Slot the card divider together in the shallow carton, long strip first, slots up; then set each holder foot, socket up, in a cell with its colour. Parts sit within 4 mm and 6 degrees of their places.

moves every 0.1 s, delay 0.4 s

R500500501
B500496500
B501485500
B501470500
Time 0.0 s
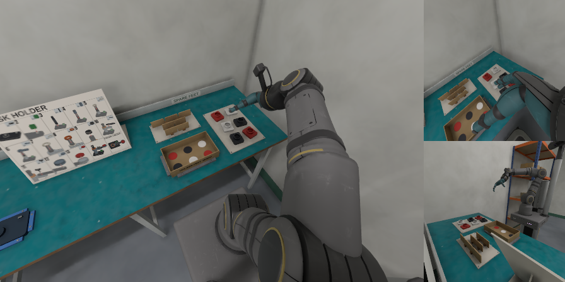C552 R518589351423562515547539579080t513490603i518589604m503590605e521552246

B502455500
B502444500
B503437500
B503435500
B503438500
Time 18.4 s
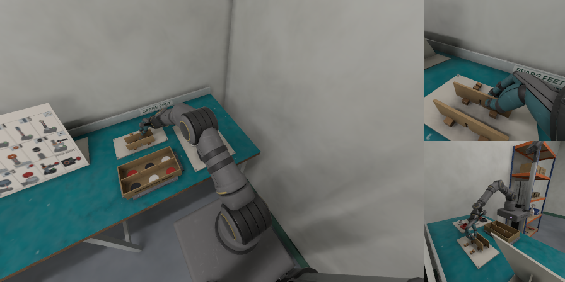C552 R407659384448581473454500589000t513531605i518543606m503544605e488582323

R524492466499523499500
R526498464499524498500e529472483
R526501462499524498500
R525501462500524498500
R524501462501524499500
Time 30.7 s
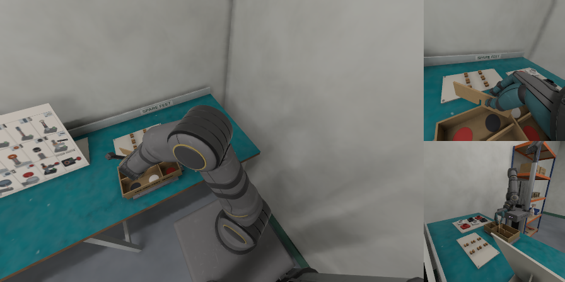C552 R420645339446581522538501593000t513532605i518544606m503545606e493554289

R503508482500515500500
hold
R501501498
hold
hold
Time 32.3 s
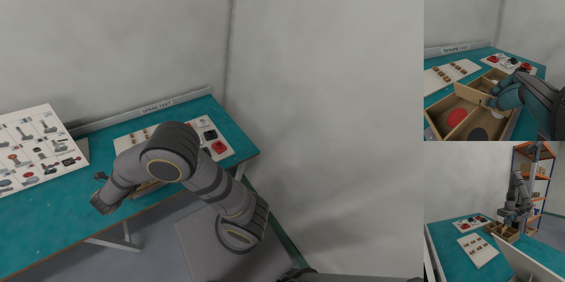C552 R423653324462582543574499567000t513532605i518544606m503545606e480561287

R499516499500509500500
R500513500
R500509501
hold
hold
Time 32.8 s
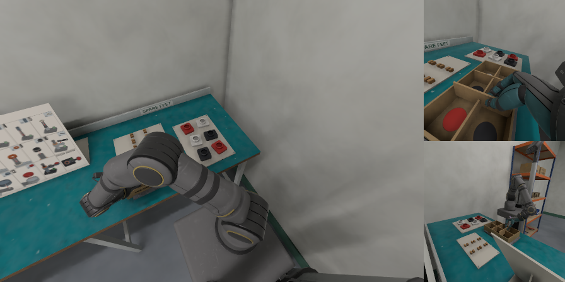C552 R422660323474582552589499546000t513532605i518544606m503545606e471570289

R501500500
hold
hold
Rt500505499i499497499m500498499
Rt499500500i500499500m500500501
Rt500499500i500501500m500501500
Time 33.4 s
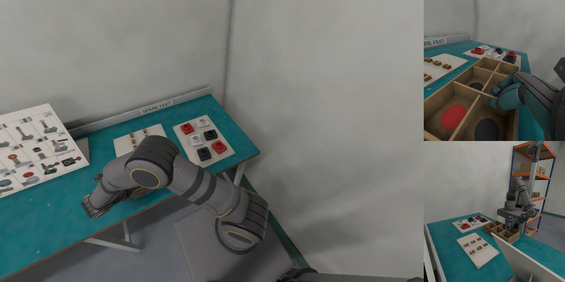C552 R422663323475582552590499544000t513532605i519544606m503545606e468573290

Rt500498500i500502500m500502500
Rt500498499i500503499m500503499
Rt500497500i500503500m500503500
Rt500495500i500506500m500506500
Rt500497500
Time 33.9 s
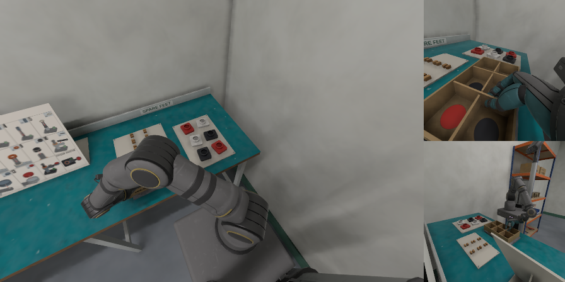C552 R422663323475582552590499544002t513531605i518545606m503546606e468573290

hold
Rm501501500
hold
Ri499500500
hold
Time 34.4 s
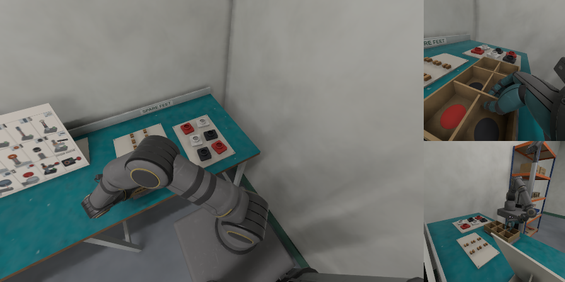C552 R422663323475582552590499544013t513526605i518551606m503552606e468573290

hold
R501486501t500496500i500504500m500504500
R502472503500499500500t500490500i500510500m500510500
R508462514498495497500t500485500i500515500m500513500
R515462528496490494500t500486500i500514500m500513500
R523473544494485491500
R528485553493482490500
R531494557492481490500
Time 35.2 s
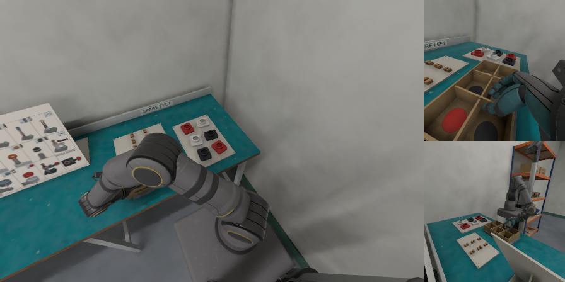C552 R423658323475582552589499545025t513521605i518558606m504559606e470571289

R531498559492481490500
R531498559492481490500
R531499559493481489500
R532499559493481489500
R531499559493481490500
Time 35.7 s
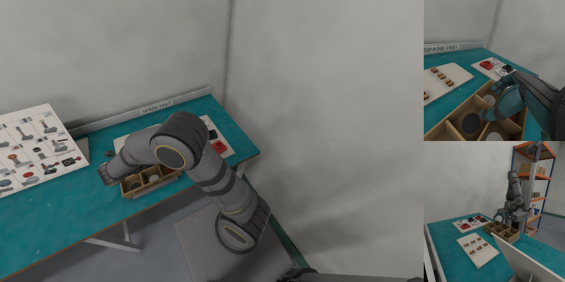C552 R432649342476589538576493564048t513509605i518570606m504569606e483561293

R531498559492481490500
R530499559492481490500
R531500559492481490500
R530503558493480490500
R530508557493480490500
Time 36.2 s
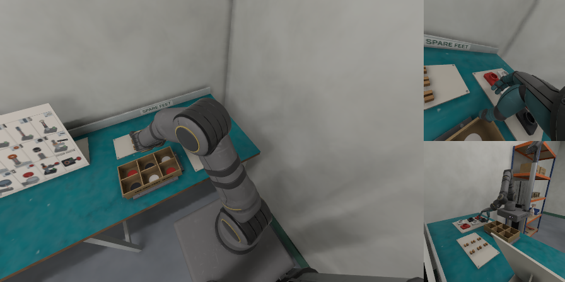C552 R445649366481596522554492584048t513509605i518570606m504569606e493558299

R528514553493481490500
R522521541494484491500
R514524527495487493500
R506519513
R502509505499496498500
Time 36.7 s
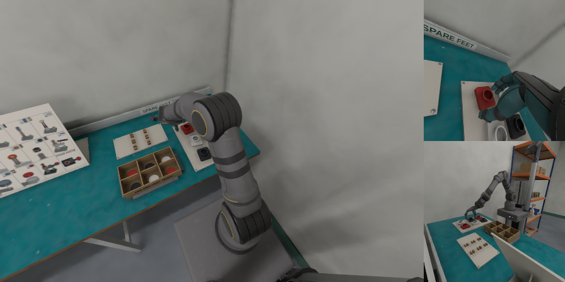C552 R458651390492600506527496596048t513509605i518570606m504569606e499561310

R500502501
hold
hold
Rt500499500i500501500m500500499
Rt500495500i499506500m500491496
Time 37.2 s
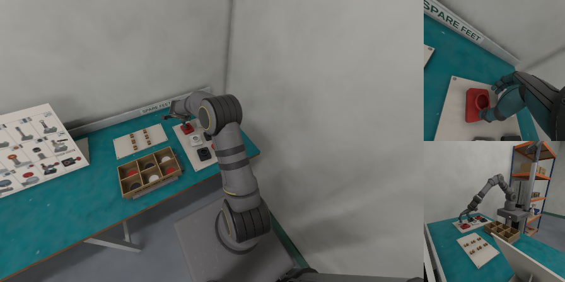C552 R463658399500600500513500599048t513509605i518570606m504569606e502569320

Rt500489500i497513500m500477484
Rt500484499i496516499m501471469
Rt500485498i496513498m501479465
Rm501489476
hold
Rm501499494
hold
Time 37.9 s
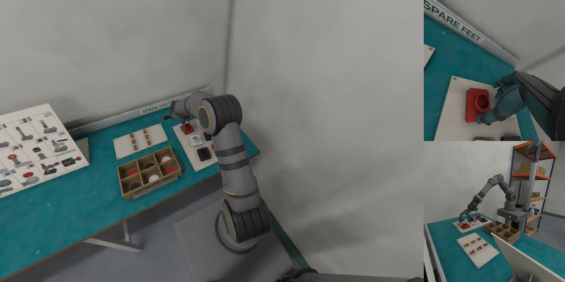C552 R463658399500600500513500599053t513499605i515582606m504547590e502569320

R501501500t500510501i500495501m500500497
R500504501t500516501i500489501
R500507501t500515501i500488501
R500509501t500511500i500490500
R501509500i500492500
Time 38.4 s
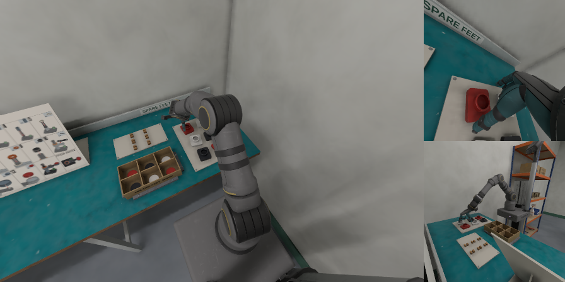C552 R463658399500600500513500599060t513490603i513589604m505537563e502569320

R501509500t500507500i500497500
R500509500t500501500i500500499
R500509501i500501500
R500508500t500505500i500494500m500500499
R500506500t500501500i500497500m500500501
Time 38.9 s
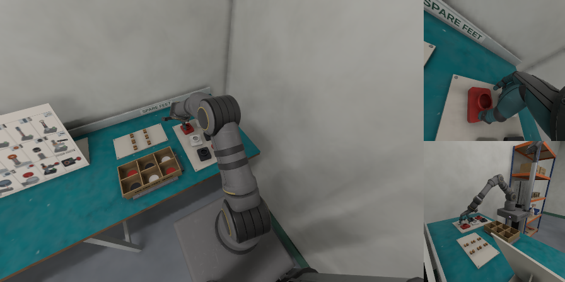C552 R463661399500600500513500599035t513508604i513573606m505537562e501570320

Rt500504500i500496500
Rt500504500i500495500m500500501
hold
Rt500504500i500495500
Rt500504500i500495500
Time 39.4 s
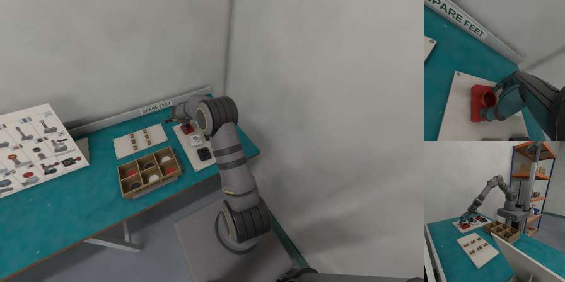C552 R463664399500600500513500599028t513512605i513569605m505536562e500572321

Rt500499500i500495500
Rt500501500i500497500
Rt500509498i501491498m500500498
Rt501518496i502485496m500500497
Rt501520495i502482495
Rm500500497
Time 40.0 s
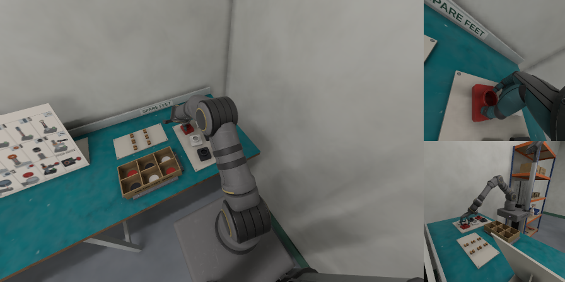C552 R463665399500600500513500599022t513515605i513562606m505536563e500572322

Rt502520495i502481495m500500497
R501492500
R501478500m500500497
R498464497500497500500
R493455492500491501500
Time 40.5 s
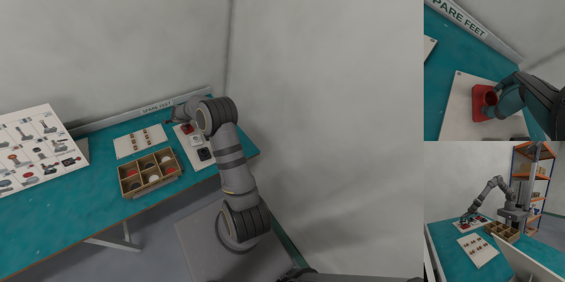C552 R463665399500600500513500599019t513517604i513561605m505537559e500572322

R486458483500484500500m500500498
R478469473500480500500
R471482465500477500500e504482480
R468492461500476500500m500501498
R467497460500476500500
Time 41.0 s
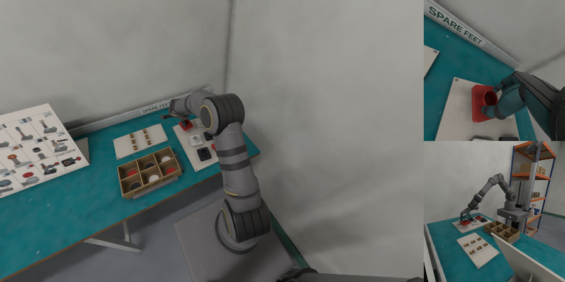C552 R462654398500600500507500600019t513517604i513561605m505537556e503568319

R467499459499476500500
R467499459499476501500
R467499460499476501500
R468498460500477501500
R467498460500477500500
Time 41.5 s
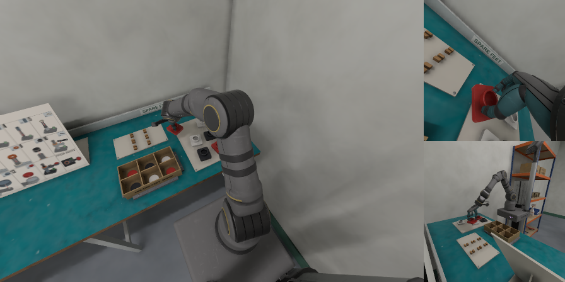C552 R450648383500600501474500597019t513517604i513561605m505538553e505560311

R467498459500476500500
R467499460499476500500
R468499460499476500500
R468499460499476501500
R467498460500476501500
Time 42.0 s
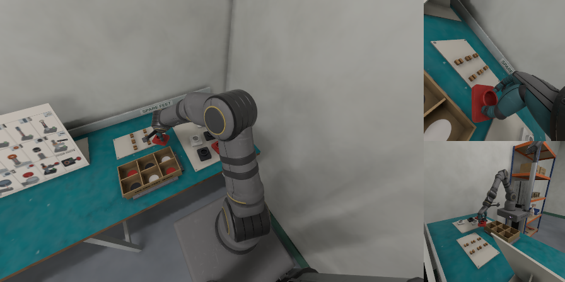C552 R435648366500600500442500582019t513517604i513561605m505538553e506558308

R467499460500476501500e496509510
R467499460500476500500e493511512
R467501460499476500500
R470504463499478500500
R475508469499480501500
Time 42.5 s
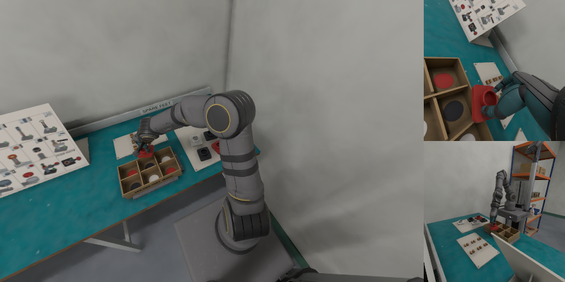C552 R421648349500600500417500556019t513517604i513561605m505538553e506559310

R482508478500485501500
R491505488
R497501495
hold
hold
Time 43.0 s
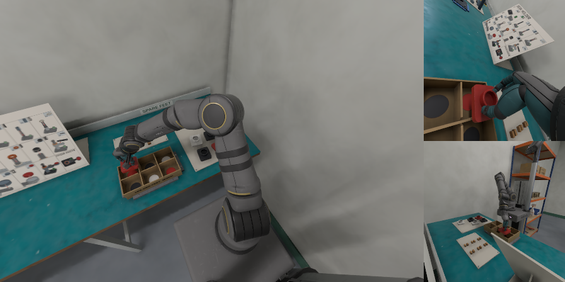C552 R408650333500600499404500527019t513517604i513561605m505538553e503565316

hold
hold
hold
hold
hold
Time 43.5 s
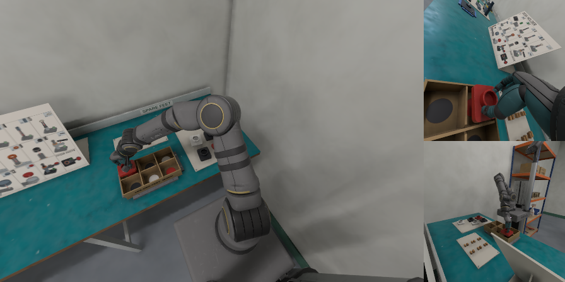C552 R407651331500600500402500522019t513517604i513561605m505538553e502568318

R501506501497500499500
R501515503495500499500e500518516
R501523503e498520517
R501526502e494516511
R500525500499499500500e491511505
R500524499500498500500t501515497i501486497e491509504
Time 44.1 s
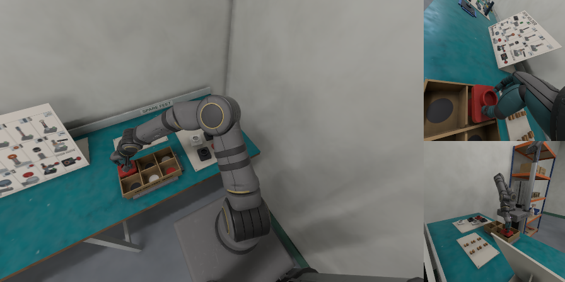C552 R407652331500600498402501522019t513517604i513561605m505538553e502568319

R501517500t500505499i500495499e494507503
R501509500t500499500i500501500e497503501
Rt500499500i501501500e499501500
Rt500498500i501502500
Rt500498500i500502500
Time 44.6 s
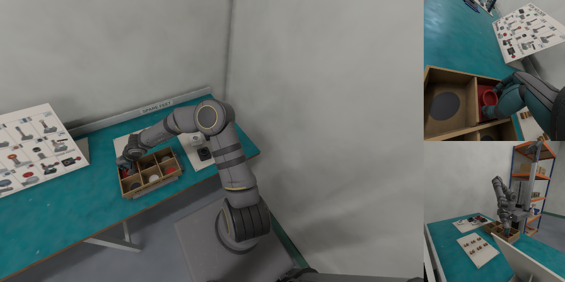C552 R406664331501600495402502521020t513517604i512561605m505538553e499575323

Rt500497500i500503500
Rt500497500
R501497501t500498500m500499504
R501485501m500500505
R501470501500501500500t500498500i500502500m500500505
R506460504500505500500t500497500i500504500m500500505
R511459507500510500500m500500504
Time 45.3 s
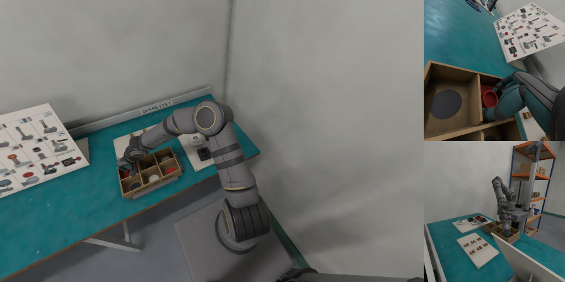C552 R407665331501600495402502520027t513512605i513566605m505538553e498576324

R521469513500516500500m500500504e516470478
R528480518500520500500m500500502e512468472
R534490522500523499500
R536496524500525499500
R536499525500525499500
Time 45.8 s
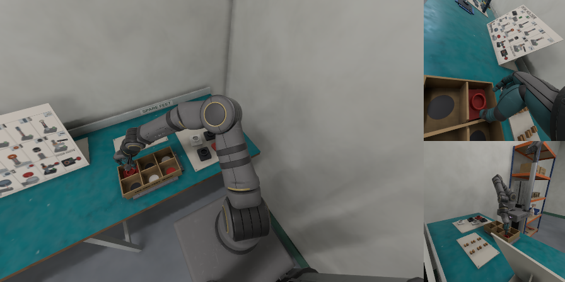C552 R409652333500600495404502527031t512510605i513569605m505537561e503571322

R536500524501525499500
R536500524501524499500
R536499523501524499500
R536499524500525499500
R535499524500525499500
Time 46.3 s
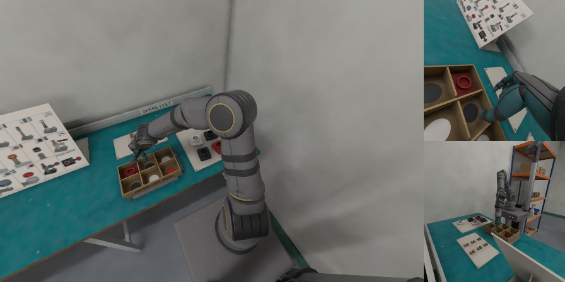C552 R423649342499600495419502558031t512509605i513570605m505537562e507559310

R535500524501525499500
R535500524501524499500
R536500524501524499500
R536500524500525499500
R536500524501525499500
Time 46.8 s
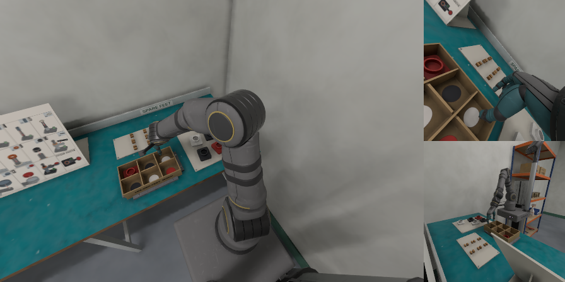C552 R438649352499600496445502583031t512509605i513570605m505537562e508554301

R536500524501525499500
R536500524501524499500
R536501524500524499500
R535503524500524499500
R535505524501525499500
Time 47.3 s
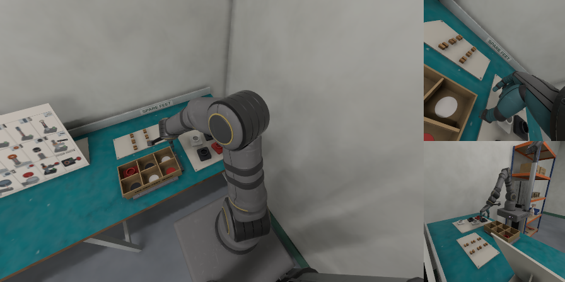C552 R453649362499600498478502598031t512509605i513570605m505537562e508552299

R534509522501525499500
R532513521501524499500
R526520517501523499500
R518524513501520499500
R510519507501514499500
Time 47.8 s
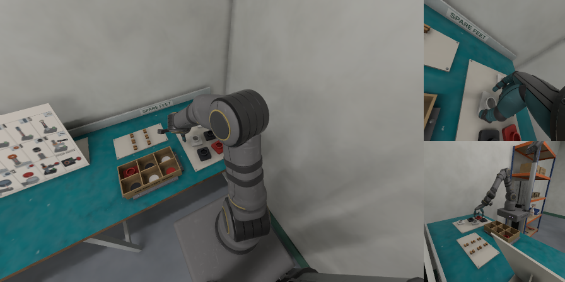C552 R468650372499600499514501599031t512509605i513570605m505537562e509553301

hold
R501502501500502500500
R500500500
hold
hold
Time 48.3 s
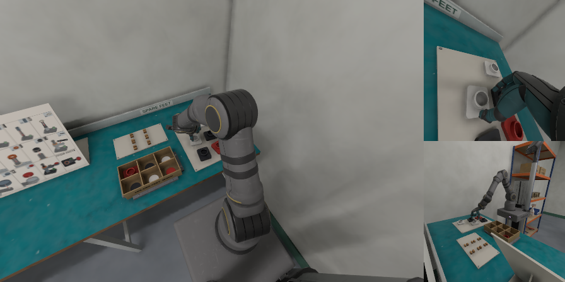C552 R477658378500600500543500590031t512509605i513570605m505537562e507558309

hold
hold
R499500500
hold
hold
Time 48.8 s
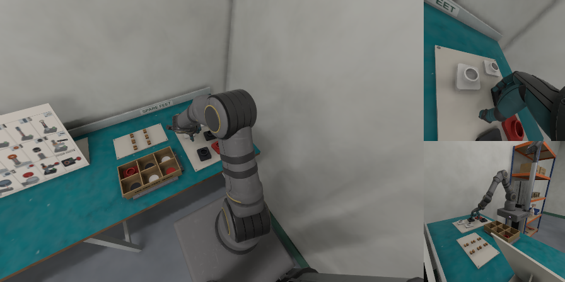C552 R477658378500600500543500590031t512509605i513570605m505537562e506559309

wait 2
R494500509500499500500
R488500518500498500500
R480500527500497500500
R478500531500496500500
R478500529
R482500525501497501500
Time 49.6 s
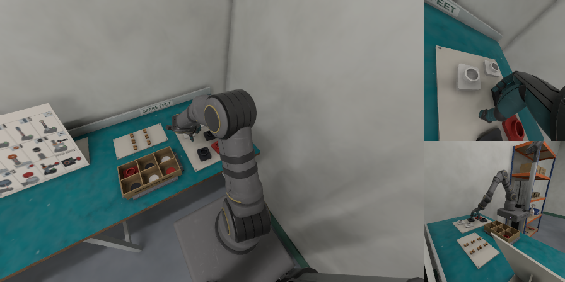C552 R476658378500600500543500590031t512509605i513570605m505537562e506559310

R489500516
hold
hold
R500499500500500500500
hold
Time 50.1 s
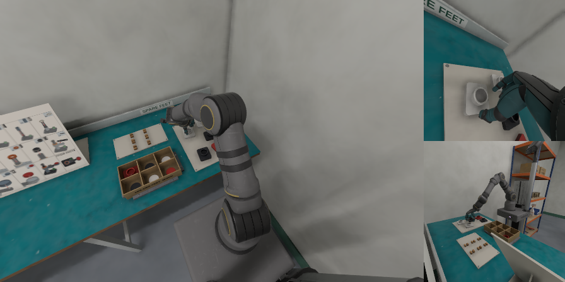C552 R468659390500600499539500592031t512509605i513570605m505537562e503566317

hold
R500506500
R500511500
R500515500
R500515500t500503500i500497500
R500511500t500505500i500495500
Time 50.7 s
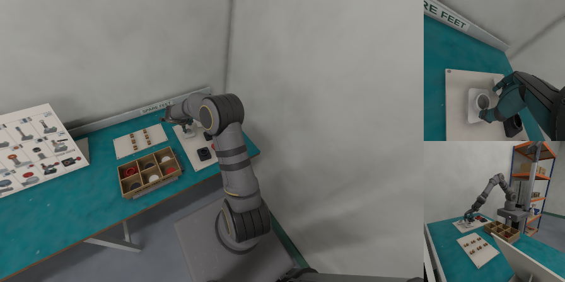C552 R466659392500600500538500593031t512509605i513570605m505537562e502567318

R500507500i500495500
Rt500504500i500495500
Rt500504500i500495500
Rt500504500i500495500
Rt500504500i500495500
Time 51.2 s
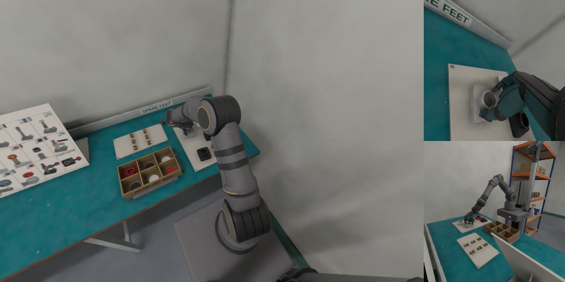C552 R466664392500600500538500593027t513512605i513567605m505537562e501570320

Ri500496499
Rt501511498i501489498m500500498
Rt501518495i502482495m500500497
Rt501519495i502481495
Rt501520495i502480494m500500497
hold
Rm500500497
R501497500i503480495
R500486500
R500472500500499500500m500500498
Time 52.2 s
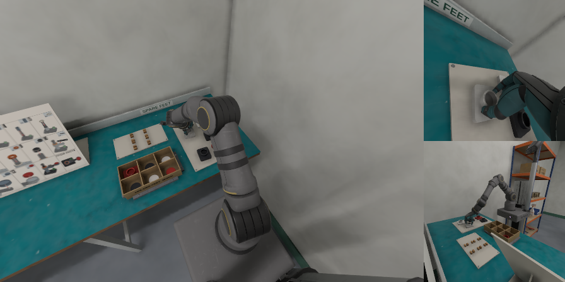C552 R466665392500600500538500593019t513517604i512561605m505537558e501570320

R498462497500495500500
R497459493500489500500
R493466485500483500500m500501498
R490473478500479500500
R486484472500477500500
R485491469500477500500
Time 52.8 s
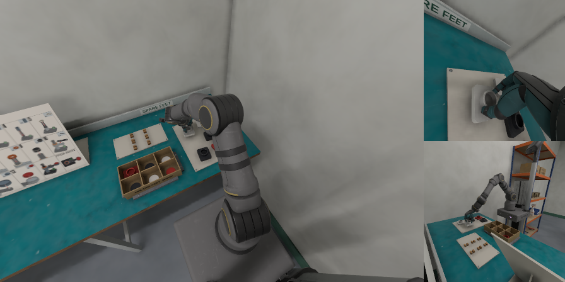C552 R466658391500600500537500593019t513517604i512560605m505537555e503567318

R484496468500477500500
R484498467500476500500
R484499467499476500500
R483499467499476500500
R483499467499477500500
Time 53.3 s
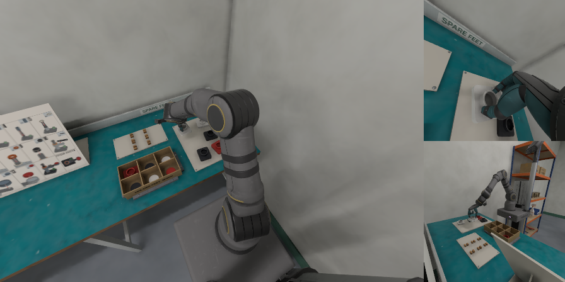C552 R461648382500600500508500600020t513517604i512560605m505538553e508558309

R484498467500477500500
R484499467500477500500
R484499468500477500500
R484499468499477500500
R484499468499476500500
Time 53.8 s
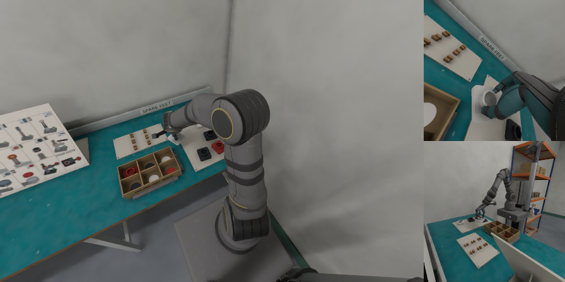C552 R454648368500600500473500596020t513517604i512560605m505538553e510553301

R484499467500476500500
R483499467500476501500
R483499467500477501500
R483500468499477501500
R484500468499477500500t500520495
